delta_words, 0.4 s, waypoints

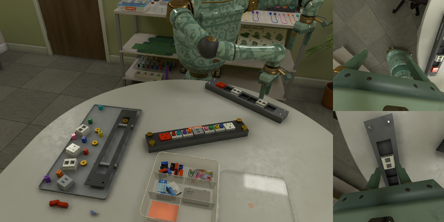R 473 672 1023, 0 100 0, -69 0 -72, 44. L 692 530 1272, 0 100 0, -87 0 -50, 110. Base. Camera 763, 1 61 80, 100 -1 0

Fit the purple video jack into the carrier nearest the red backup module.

R away 1 cw 1 L right 1 tipaway 0 B497495503
